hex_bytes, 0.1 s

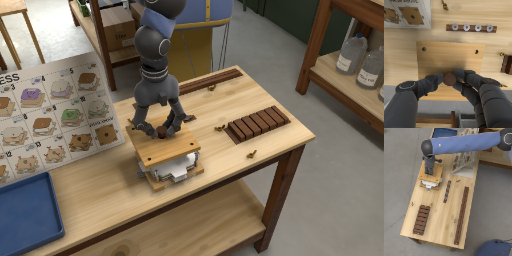R -88 610 615, -1 100 0, 90 1 44, 19, tips 0 -20 176, 15 22 177, -15 21 178. Base. Camera 1626, 0 70 71, 100 0 0

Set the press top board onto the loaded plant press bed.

7FA826880800800800F8D800800800800800800800800800800800800
